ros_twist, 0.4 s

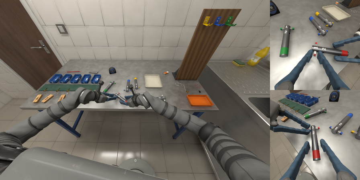R 504 180 23, 37 68 -64, 87 -49 0, 40. L 520 273 22, 63 -36 -69, -49 -87 1, 18. Head 11 46. Camera 99 15 578, 68 13 -72, 19 -98 0

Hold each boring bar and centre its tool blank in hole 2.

right_twist: {linear: {x: 0.000, y: 0.000, z: 0.000}, angular: {x: 0.00, y: 0.00, z: 0.00}}
right_gripper: {position: 0.012}
left_twist: {linear: {x: 0.001, y: 0.000, z: -0.002}, angular: {x: 0.00, y: 0.00, z: 0.00}}
left_gripper: {position: 0.000}
head: {pan: 0.00, tilt: 0.00}
